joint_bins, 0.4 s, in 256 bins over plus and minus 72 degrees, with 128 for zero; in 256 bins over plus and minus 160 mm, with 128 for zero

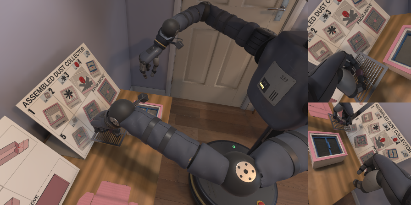R joints 104 59 -99 111 78 -58 34, 551 -215 904, 0 1 -100, 92 39 0, 7, tips 15 31 125, 15 63 126, 6 44 75, -10 40 66, -22 39 60. L joints 79 17 -70 56 77 -61 -10, 710 51 839, 0 0 -100, -70 71 0, 7, tips 18 -31 106, 18 -62 108, 7 -44 67, -10 -40 60, -21 -40 54. Torso joints 553. Camera 601 462 1383, -8 -71 -69, -100 8 3

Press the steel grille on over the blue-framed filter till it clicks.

128 128 128 128 128 128 128 17 128 128 128 128 128 128 128 128 128 128 128 128 128 128 128 125 133 123 165 111 123 167 0 128 128 128 128 128 128 128 128 125 128 127 126 128 127 125 128
